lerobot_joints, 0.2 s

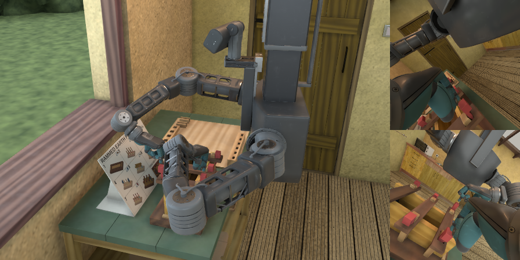R joints 98 14 -109 72 149 -100 -115, 432 -20 249, -24 4 -97, -95 19 24, 0, tips 21 44 80, 17 47 124, 6 43 75, -10 40 67. L joints 83 53 -90 135 119 -49 -49, 258 16 249, -11 -22 -97, 43 87 -25, 0, tips 21 -44 80, 17 -48 125, 6 -43 75, -10 -40 66. Torso joints 397. Base. Camera 145 1328 1104, 10 -88 -46, -99 -11 0
{"right_j1.pos": 98.2, "right_j2.pos": 13.8, "right_j3.pos": -108.8, "right_j4.pos": 71.7, "right_j5.pos": 149.2, "right_j6.pos": -99.7, "right_j7.pos": -115.1, "right_grip.pos": 0, "right_thumb_x.pos": 20.8, "right_thumb_y.pos": 43.8, "right_thumb_z.pos": 80.3, "right_index_x.pos": 17.4, "right_index_y.pos": 47.0, "right_index_z.pos": 124.3, "right_middle_x.pos": 6.1, "right_middle_y.pos": 43.1, "right_middle_z.pos": 74.8, "right_ring_x.pos": -9.9, "right_ring_y.pos": 40.2, "right_ring_z.pos": 66.6, "left_j1.pos": 82.7, "left_j2.pos": 52.5, "left_j3.pos": -90.1, "left_j4.pos": 134.6, "left_j5.pos": 118.6, "left_j6.pos": -48.9, "left_j7.pos": -48.5, "left_grip.pos": 0, "left_thumb_x.pos": 21.1, "left_thumb_y.pos": -44.3, "left_thumb_z.pos": 80.4, "left_index_x.pos": 17.1, "left_index_y.pos": -48.2, "left_index_z.pos": 124.7, "left_middle_x.pos": 6.2, "left_middle_y.pos": -43.4, "left_middle_z.pos": 74.6, "left_ring_x.pos": -10.0, "left_ring_y.pos": -40.1, "left_ring_z.pos": 65.8, "t1.pos": 397.3, "forward.pos": 0.0, "left.pos": 0.0, "turn_left.pos": 0.0}

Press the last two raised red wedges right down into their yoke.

{"right_j1.pos": 98.1, "right_j2.pos": 13.4, "right_j3.pos": -108.8, "right_j4.pos": 71.4, "right_j5.pos": 149.2, "right_j6.pos": -99.5, "right_j7.pos": -115.1, "right_grip.pos": 0, "right_thumb_x.pos": 20.8, "right_thumb_y.pos": 43.9, "right_thumb_z.pos": 80.3, "right_index_x.pos": 17.2, "right_index_y.pos": 47.7, "right_index_z.pos": 125.3, "right_middle_x.pos": 6.1, "right_middle_y.pos": 43.1, "right_middle_z.pos": 74.7, "right_ring_x.pos": -9.9, "right_ring_y.pos": 40.2, "right_ring_z.pos": 66.5, "left_j1.pos": 82.5, "left_j2.pos": 52.9, "left_j3.pos": -90.0, "left_j4.pos": 134.4, "left_j5.pos": 118.8, "left_j6.pos": -49.4, "left_j7.pos": -49.1, "left_grip.pos": 0, "left_thumb_x.pos": 20.9, "left_thumb_y.pos": -44.3, "left_thumb_z.pos": 79.9, "left_index_x.pos": 17.1, "left_index_y.pos": -48.1, "left_index_z.pos": 124.8, "left_middle_x.pos": 6.1, "left_middle_y.pos": -43.0, "left_middle_z.pos": 74.3, "left_ring_x.pos": -10.0, "left_ring_y.pos": -40.0, "left_ring_z.pos": 65.7, "t1.pos": 397.5, "forward.pos": 0.0, "left.pos": 0.1, "turn_left.pos": 0.0}
